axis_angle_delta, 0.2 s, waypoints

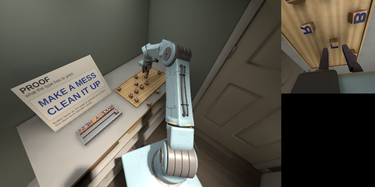R 684 -118 70, -1 0 -100, 86 51 0, 34. Head -18 49. Camera 15 160 645, 63 -21 -75, -31 -95 0

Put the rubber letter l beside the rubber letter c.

position: 0.6 -0.5 0.0; rotation: -0.48 -0.81 0.34 0.2
